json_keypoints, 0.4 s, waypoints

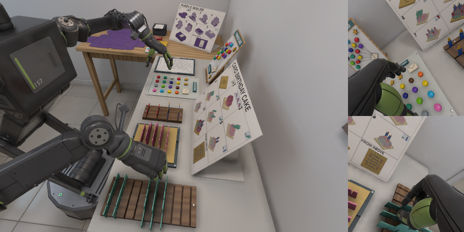R 579 -198 112, 8 10 -99, 100 4 9, 2, tips 15 35 124, 16 59 125, 6 44 73, -10 40 65, -22 39 59. L 431 326 160, -1 -2 -100, -99 -12 1, 96, tips 15 12 123, 21 -106 124, 4 -106 125, -13 -107 122, -28 -104 102. Base. Camera 667 -439 591, -13 70 -70, 97 22 5
{"right": {"points": [568.8, -210.1, 230.5, 568.1, -198.7, 110.6, 589.5, -197.8, 112.5], "thumb": [14.8, 34.7, 124.0], "index": [16.1, 58.8, 125.0], "middle": [6.3, 43.6, 73.0], "ring": [-9.6, 40.4, 64.7], "little": [-21.5, 38.8, 58.5]}, "left": {"points": [431.7, 328.2, 279.5, 373.6, 319.2, 160.0, 488.6, 333.6, 159.1], "thumb": [15.0, 12.0, 123.1], "index": [21.1, -105.7, 124.2], "middle": [4.0, -106.2, 125.3], "ring": [-12.6, -106.9, 121.5], "little": [-28.2, -104.4, 102.2]}, "base": [0.0, 0.0, 0.000]}

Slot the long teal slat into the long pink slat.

{"right": {"points": [578.1, -251.6, 225.2, 575.7, -237.6, 105.6, 597.9, -236.9, 107.3], "thumb": [14.8, 34.0, 124.2], "index": [16.0, 59.2, 125.1], "middle": [6.3, 43.6, 74.2], "ring": [-9.6, 40.5, 65.2], "little": [-21.3, 38.8, 59.0]}, "left": {"points": [432.0, 328.0, 279.7, 373.8, 319.0, 160.1, 488.9, 333.5, 159.3]}, "base": [-0.2, 0.2, 0.000]}
